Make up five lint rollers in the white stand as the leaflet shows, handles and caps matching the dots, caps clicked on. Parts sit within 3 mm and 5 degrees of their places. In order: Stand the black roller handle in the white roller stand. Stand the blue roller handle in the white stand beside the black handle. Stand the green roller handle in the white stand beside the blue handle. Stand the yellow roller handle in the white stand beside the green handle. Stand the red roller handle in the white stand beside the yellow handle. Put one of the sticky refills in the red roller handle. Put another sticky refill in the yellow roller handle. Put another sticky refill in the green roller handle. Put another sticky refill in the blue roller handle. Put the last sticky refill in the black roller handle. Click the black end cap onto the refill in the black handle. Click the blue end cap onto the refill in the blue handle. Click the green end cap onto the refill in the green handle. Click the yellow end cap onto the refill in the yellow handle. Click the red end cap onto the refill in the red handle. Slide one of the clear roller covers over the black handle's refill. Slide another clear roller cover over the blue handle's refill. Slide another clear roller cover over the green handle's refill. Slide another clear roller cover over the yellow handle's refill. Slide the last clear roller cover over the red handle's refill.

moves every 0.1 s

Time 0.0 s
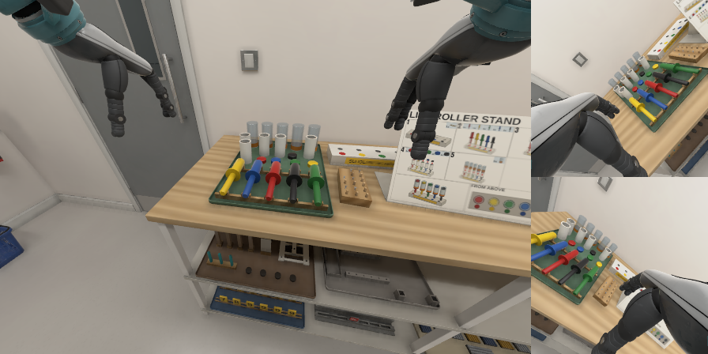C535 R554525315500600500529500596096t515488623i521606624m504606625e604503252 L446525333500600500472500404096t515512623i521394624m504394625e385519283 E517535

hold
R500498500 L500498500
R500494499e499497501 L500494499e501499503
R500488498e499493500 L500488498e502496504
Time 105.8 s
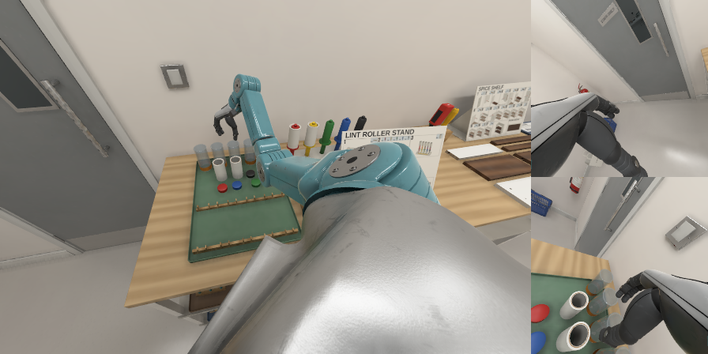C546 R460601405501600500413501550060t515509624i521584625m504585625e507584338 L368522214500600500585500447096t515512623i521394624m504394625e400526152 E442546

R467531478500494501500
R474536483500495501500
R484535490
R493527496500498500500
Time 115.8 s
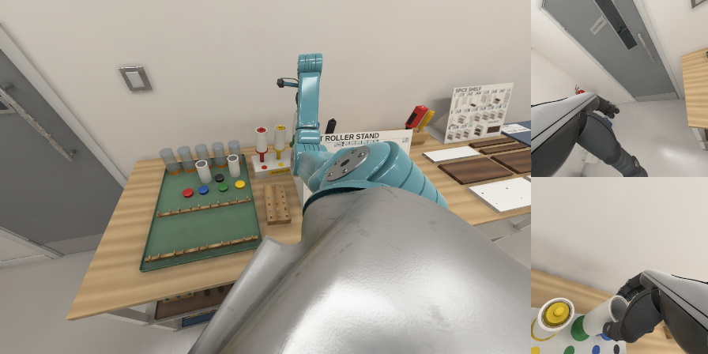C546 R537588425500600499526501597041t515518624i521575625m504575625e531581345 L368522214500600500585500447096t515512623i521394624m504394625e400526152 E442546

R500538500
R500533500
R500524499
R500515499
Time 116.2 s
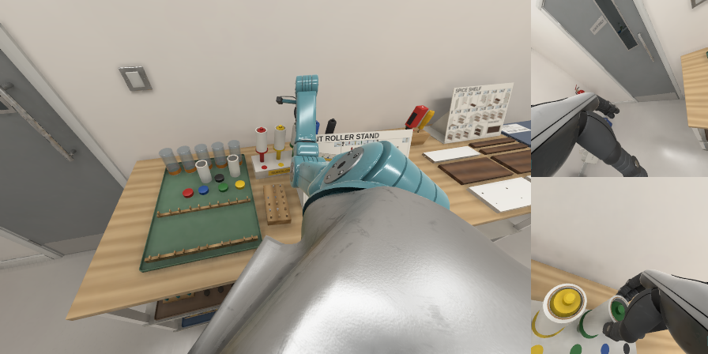C546 R537600425500600499526501597042t515518624i521575625m504575625e531588340 L368522214500600500585500447096t515512623i521394624m504394625e400526152 E442546

R500508500
hold
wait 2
Rt502520496i499487497m500493498
Rt500507499i500496499m500498499
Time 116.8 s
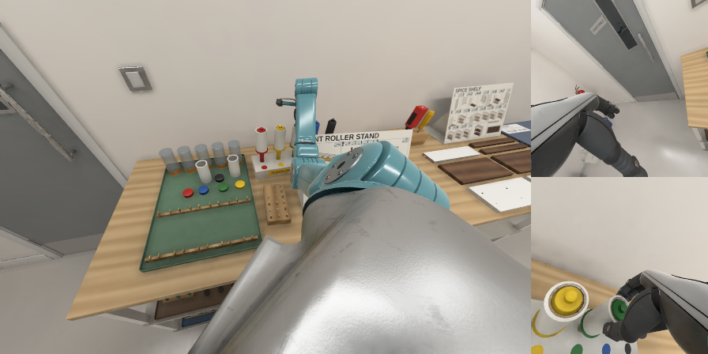C546 R537602425500600500526500597042t514518624i521575625m504575625e531589339 L368522214500600500585500447096t515512623i521394624m504394625e400526152 E442546

Rt500499500i500501500m500501500
Rt500499500i500501500
Rt500499500i500502500m500502500
Rt500498500i500502500m500502500
Rt500494500i500506500m500506500
Rt500493500i500506500m500506500
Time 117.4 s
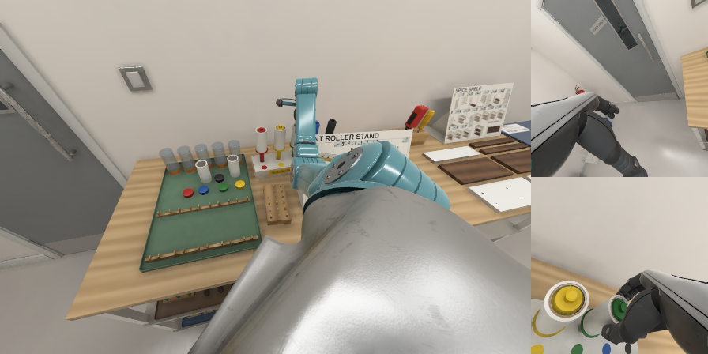C546 R537602425500600499526501597050t514514624i521579625m504579625e531589339 L368522214500600500585500447096t515512623i521394624m504394625e400526152 E442546

Rt501496500i500504500
hold
hold
hold
R500486500
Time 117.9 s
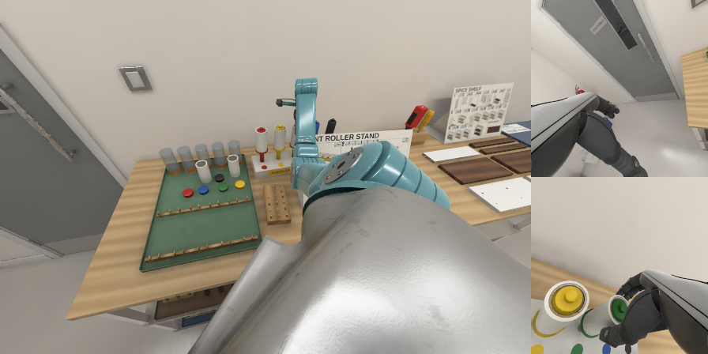C546 R537602425500600499526501597058t515510624i521583625m504583625e531589339 L368522214500600500585500447096t515512623i521394624m504394625e400526152 E442546

R498472500
R487462497500497500500
R474462493500493500500
R460474489500488500500
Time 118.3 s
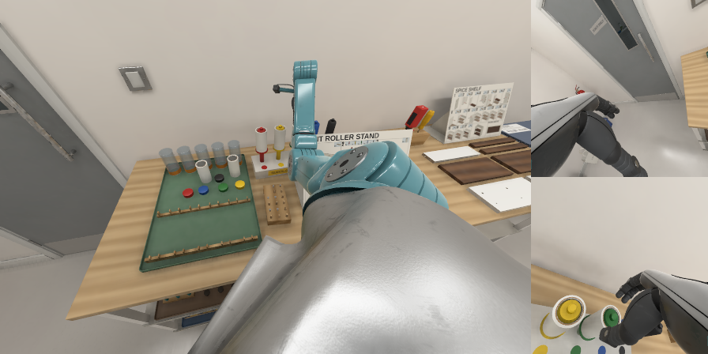C546 R531588423500600500522500598058t515510624i521583625m504583625e529583343 L368522214500600500585500447096t515512623i521394624m504394625e400526152 E442546

R450489486500484500500
R445501485500482500500
R445506485500482501500
R446510484499483501500
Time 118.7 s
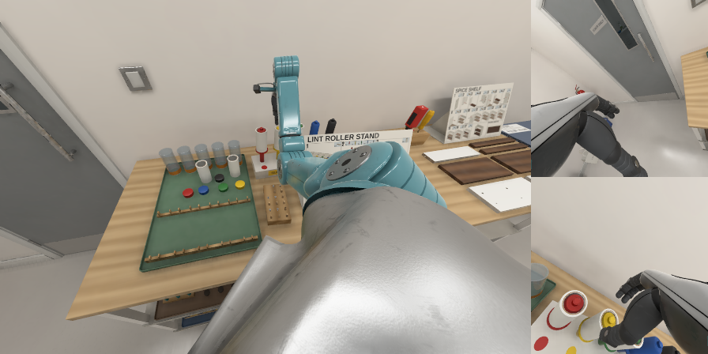C546 R509586417501600500497500600058t515510624i521583625m504583625e521585341 L368522214500600500585500447096t515512623i521394624m504394625e400526152 E442546

R446511484499483500500
R446511485500482500500
R446511485500482501500i500501500m500501500
R446511485500482501500
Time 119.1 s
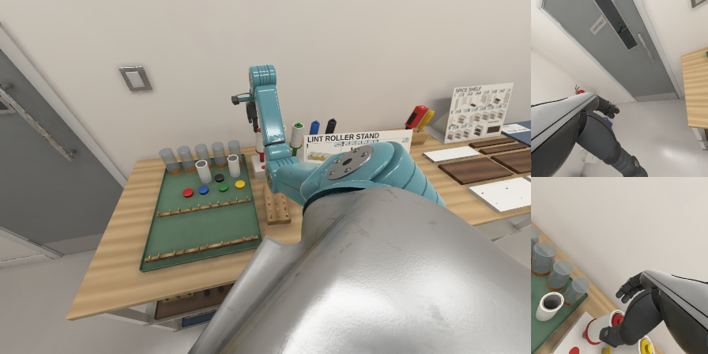C546 R489590411501600500474500597058t515510624i521583625m504583625e513588336 L368522214500600500585500447096t515512623i521394624m504394625e400526152 E442546

R446510485500482501500
R446511485500483501500
R446511485499483501500t500499500
R447511485500482501500
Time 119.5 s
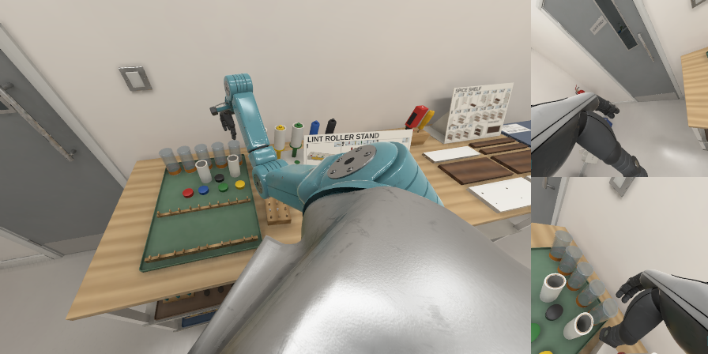C546 R463595404501600499448501585059t515510624i521584625m504584625e505588333 L368522214500600500585500447096t515512623i521394624m504394625e400526152 E442546

R447512485500482501500
R448517485500483500500
R450523486500483500500m500501500
R457532488500484501500
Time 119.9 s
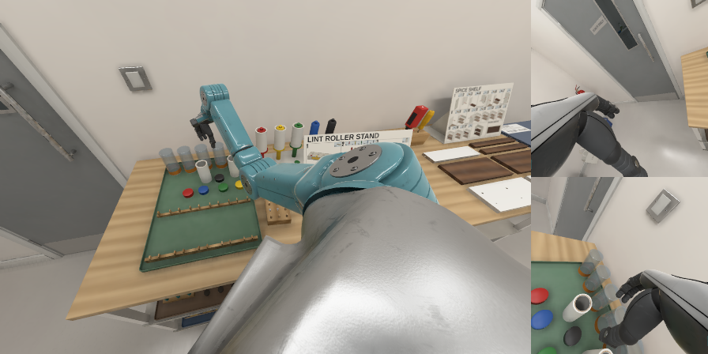C546 R441603398501600499427501569060t515509624i521584625m504584625e497585331 L368522214500600500585500447096t515512623i521394624m504394625e400526152 E442546

R466538490500486501500
R480536493500491501500
R492529497
R499518500
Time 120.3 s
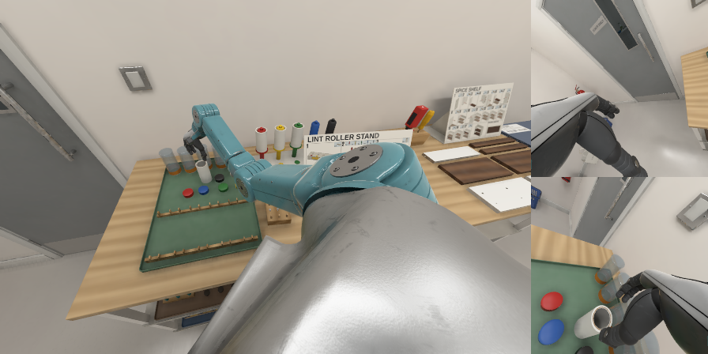C546 R431617395501600499419501558060t515509624i521584625m504585625e495585329 L368522214500600500585500447096t515512623i521394624m504394625e400526152 E442546

hold
hold
hold
R500507501501499500500
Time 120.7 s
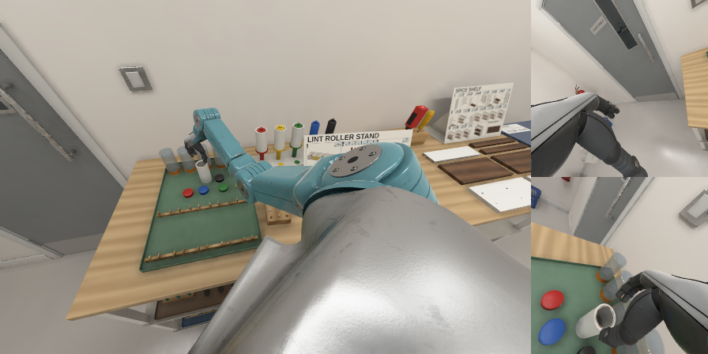C546 R431619395500600499419501558060t515509624i521584625m504585625e495586329 L368522214500600500585500447096t515512623i521394624m504394625e400526152 E442546

R500515501
R500521500
R500523500500500501500
R500520500
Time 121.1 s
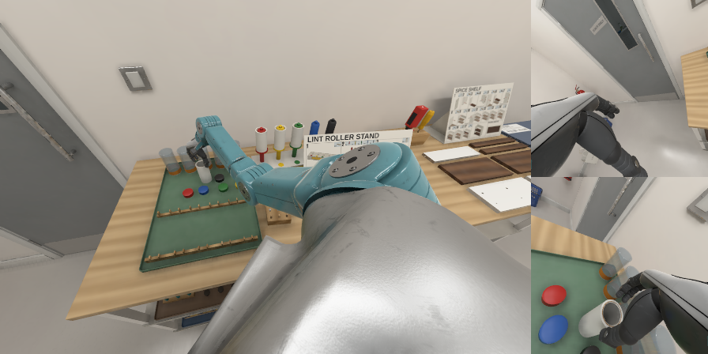C546 R431625395500600500418500557060t515509624i521584625m504585625e496588328 L368522214500600500585500447096t515512623i521394624m504394625e400526152 E442546

R500514500
R500507500
hold
hold
